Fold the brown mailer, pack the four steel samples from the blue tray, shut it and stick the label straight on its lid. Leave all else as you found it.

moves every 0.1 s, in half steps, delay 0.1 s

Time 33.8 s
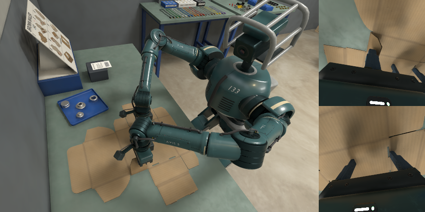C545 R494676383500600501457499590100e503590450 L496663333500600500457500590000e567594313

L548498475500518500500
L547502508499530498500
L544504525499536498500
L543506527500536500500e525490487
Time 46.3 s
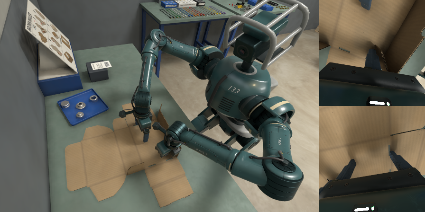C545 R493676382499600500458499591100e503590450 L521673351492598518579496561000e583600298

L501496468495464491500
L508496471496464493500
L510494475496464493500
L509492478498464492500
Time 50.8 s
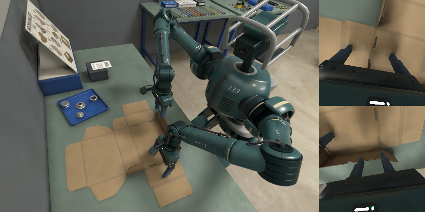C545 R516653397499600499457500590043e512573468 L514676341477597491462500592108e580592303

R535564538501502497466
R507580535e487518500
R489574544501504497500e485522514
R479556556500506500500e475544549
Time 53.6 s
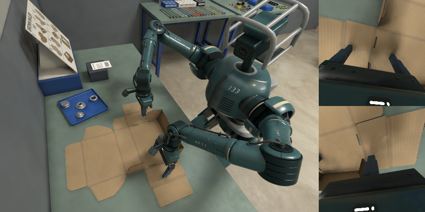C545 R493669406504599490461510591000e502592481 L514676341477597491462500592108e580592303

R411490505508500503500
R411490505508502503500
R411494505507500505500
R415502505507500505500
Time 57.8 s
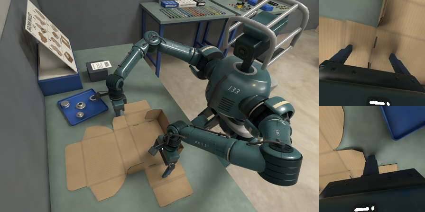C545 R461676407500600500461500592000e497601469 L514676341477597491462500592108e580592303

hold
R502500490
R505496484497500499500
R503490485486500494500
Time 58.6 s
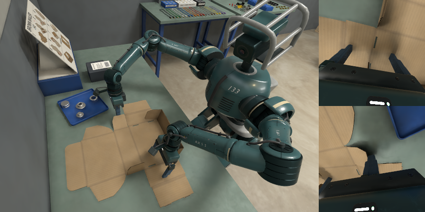C545 R463672403508598481462520590000e498602474 L514676341477597491462500592108e580592303

R513470464480500492500e499504507
R521468444494498496500e500486473
R526472433508500503500
R526484433520500508500
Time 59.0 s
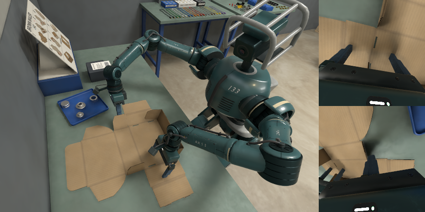C545 R467665394512595471462531587000e498602476 L514676341477597491462500592108e580592303

R523500439528500510500
R519518445529500512500
R517532451528500510500
R514544461522500507500
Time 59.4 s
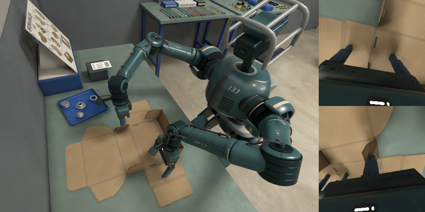C545 R472665382504600491461510592000e499598457 L514676341477597491462500592108e580592303

R511550469513500504500e510512445
R506546481506500504500e505514470
R501536488e500516487
R499522494
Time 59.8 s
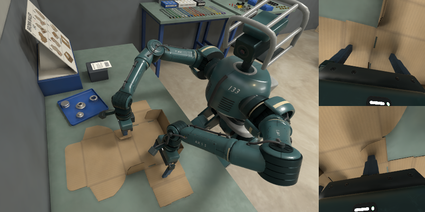C545 R475674376500600500461500592000e501600444 L514676341477597491462500592108e580592303

R496510497
R494486505
R490458516
R484440531
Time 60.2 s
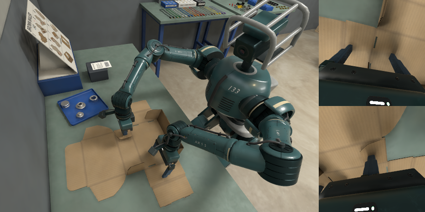C545 R474672377500600500461500592000e501600444 L514676341477597491462500592108e580592303

R479442538500500500522
R472448533501500497500e504476525
R465456525502500495500e505486504
R459474512504500491500e502508483
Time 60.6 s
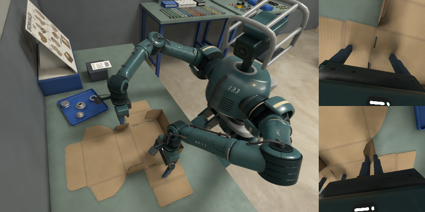C545 R469659384501600500461500592016e501595451 L514676341477597491462500592108e580592303

R459494503506500490500e501522463
R474504498504500494500
R490504498501500497500
R497504499
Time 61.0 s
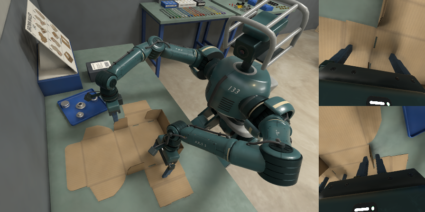C545 R463656385506600502461500592022e501597446 L514676341477597491462500592108e580592303

hold
hold
hold
R497526499
R498548501
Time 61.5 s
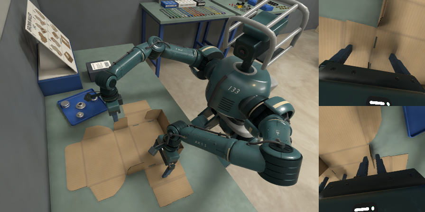C545 R463657386507600503461500592022e501597446 L514676341477597491462500592108e580592303

R498550501
R499540498
R498524496
R499510498
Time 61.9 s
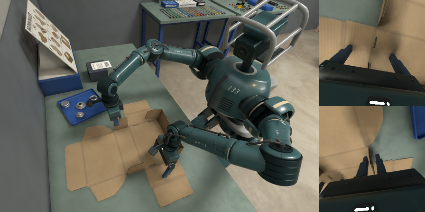C545 R463666386507600503461500592022e500602447 L514676341477597491462500592108e580592303

hold
R497502499500500500497
hold
hold
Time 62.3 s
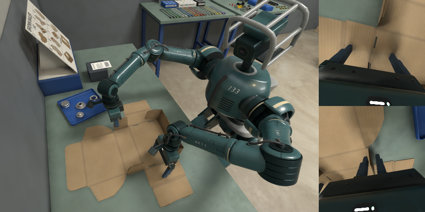C545 R463667386506600503461500592021e500602447 L514676341477597491462500592108e580592303

R499502498500500500497
hold
R497502499502500499497
hold
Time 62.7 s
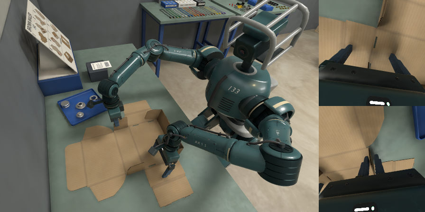C545 R464666386506600502461500592016e500602447 L514676341477597491462500592108e580592303

R496504497500500500497
hold
R499504498499500498497
hold
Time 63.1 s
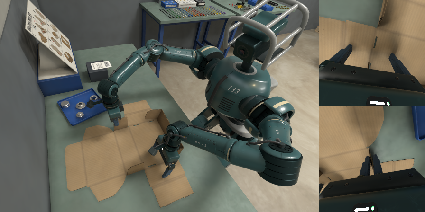C545 R463666386506600503461500592010e500602447 L514676341477597491462500592108e580592303

R496504502502500499497
hold
hold
R494502505502500504500
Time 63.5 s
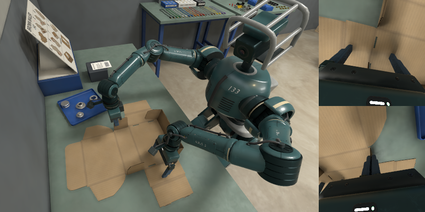C545 R464666385507600502461501592002e500602446 L514676341477597491462500593108e580592303

R499496507498500514500e502470526
R505490509494502528507
R507488510490502532500
R507488510488500533500
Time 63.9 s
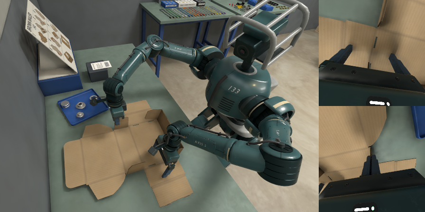C545 R465665385493600496461501592002e500594456 L514676341477597491462500593108e580592303

R510488511488500533500
R512488510490500532500
R514490511490500532500
R516492510488500533500e509480536
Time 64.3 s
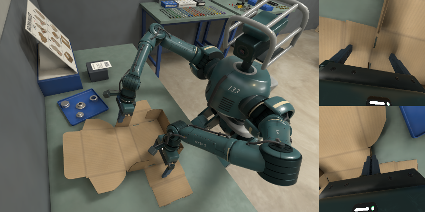C545 R468662387471595487461501592003e502588463 L514676341477597491463500593108e580592303

R517494511489500531500e502498535
R517498511489500531500e499506530
R517502511489500531500
R519508511490500530500
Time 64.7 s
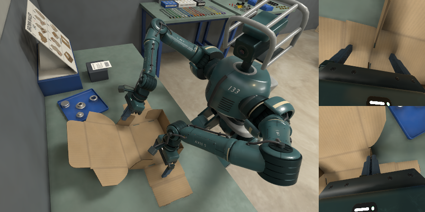C545 R472660389448582477461501592003e503586470 L514676341477597491463500593108e580592303

R524514512493500522500
R528522515496500513500
R537530519504500495500
R543538523511502478507
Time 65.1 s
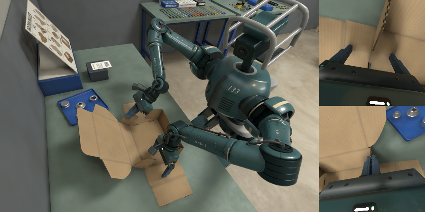C545 R476659390432567470460501592003e503586472 L514676341477597491463500593108e580592303

R540540520517502467500e504492498
R535540520518500461500
R532538518518502461500
R528536515517502464500
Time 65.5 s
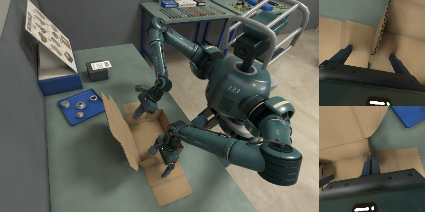C545 R484663394445580475460501592003e504585473 L514676341477597491463500593108e580592303

R517528511512502476500
hold
hold
hold
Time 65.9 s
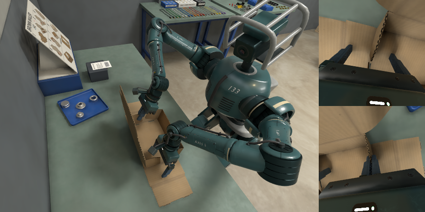C545 R488667395458589482460500592003e504586473 L514676341477597491463500593108e580592303

hold
hold
R502514504
R503516505
R503516505
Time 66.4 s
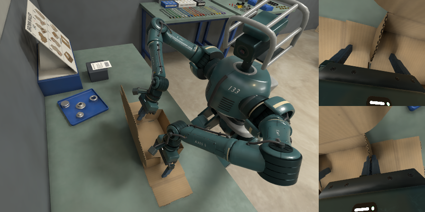C545 R489667396458589482460500592003e503586473 L514676341477597491463500593108e580592303

hold
hold
hold
R499510503503502496490 L502512495
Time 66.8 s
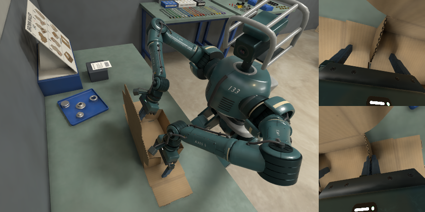C545 R489668396458589482460500592003e503586473 L514676341477597491463500593108e580592303

L503498492500498500460
L506490495494498514460
R497510504 L509486500489498526460e522488491
L511488503487500531460e523504484
